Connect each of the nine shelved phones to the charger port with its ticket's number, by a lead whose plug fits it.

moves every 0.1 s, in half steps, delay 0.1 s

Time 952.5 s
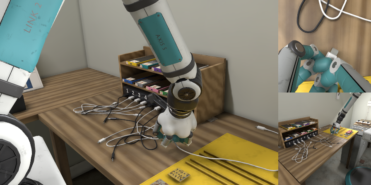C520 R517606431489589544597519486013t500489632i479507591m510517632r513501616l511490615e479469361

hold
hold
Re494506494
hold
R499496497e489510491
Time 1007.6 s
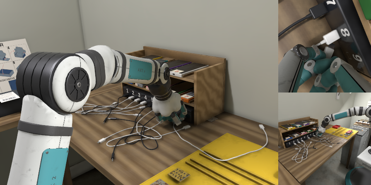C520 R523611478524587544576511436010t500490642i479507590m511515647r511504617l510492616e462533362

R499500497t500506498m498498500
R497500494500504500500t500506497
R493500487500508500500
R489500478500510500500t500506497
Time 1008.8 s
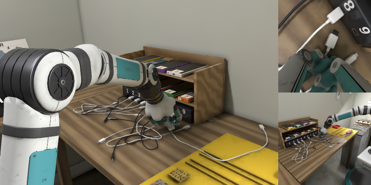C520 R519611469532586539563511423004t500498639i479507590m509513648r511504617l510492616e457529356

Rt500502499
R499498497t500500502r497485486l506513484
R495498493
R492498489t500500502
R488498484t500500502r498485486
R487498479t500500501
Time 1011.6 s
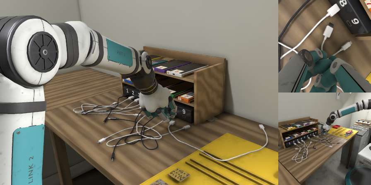C520 R515601464532586539563511423005t500493646i479507590m508512648r510503617l510493615e454514352

Re505472512
Re504476509
R499496497e502482508
Re502490505
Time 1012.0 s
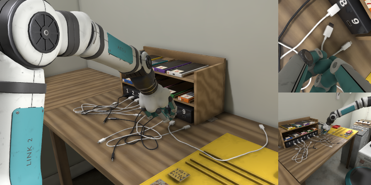C520 R515601464532586539563511423005t500493646i479507590m508512648r510503617l510493615e455510353

hold
hold
hold
R499494497
R502480501498498503500
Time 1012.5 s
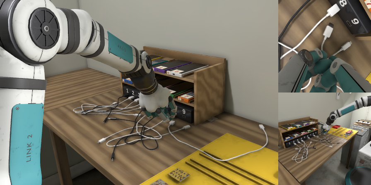C520 R515601464532586539563511423005t500493646i479507590m508512648r510503617l510493615e455509353

R504460505494496506500
R509440509491494509500
R511424513490494510500
R513418514489494512500
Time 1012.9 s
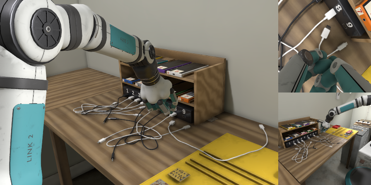C520 R516591466526590535565511424005t500493646i479507590m508512648r510503617l510493615e457509355

R513418514489494512500
R513418514490492510500
R511420513490492510500
R509434509491494509500
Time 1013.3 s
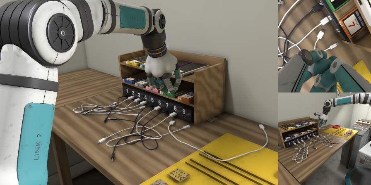C520 R518576469518594529567510427005t500493646i479507590m508512648r510503617l510493615e460512360

R508454507493496505500
R503476502
R500490500499500502500
R499496497
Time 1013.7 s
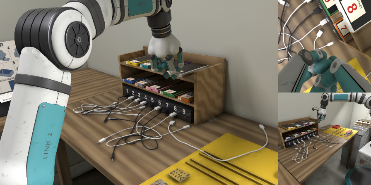C520 R520566471513596524569509428005t500493646i479507590m508512648r510503617l510493615e464515366

hold
hold
hold
Rt500502489i533489550m496495488r490500511l469498529
Rt500497488i595469560m498496486r488505514l403476531
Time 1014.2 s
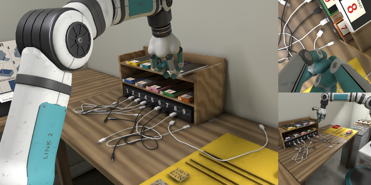C520 R520565471512596524569509428005t500493646i479507591m508512647r510503617l510493615e464515366

Rt500492490i630457533m501501488r488508512l385468514
Rt500497491m503503493r490507503l394474503
Rt500493495m503504495r491511504l443488477
Rt500490497m504506496r491510502l479498486
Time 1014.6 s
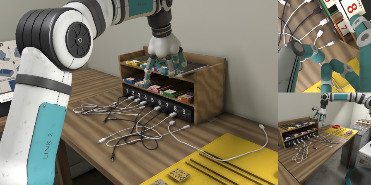C520 R520565471512596524569509428013t500485635i599467640m510513636r496511631l402465640e464515366

Rt500490499i508498493m505508498r490509501
Rt500491500i505499496m505507498r492507500
Rm503505500l497499497
Rt500498499
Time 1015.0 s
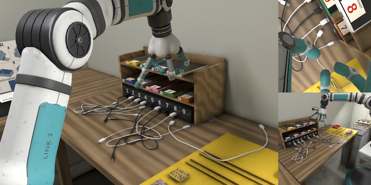C520 R520565471512596524569509428034t500474634i611464631m515520633r486520633l389464631e464515366

Rm501501500r498501500
hold
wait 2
Ri505498495r506492502
Ri496501503r503496504l509503508
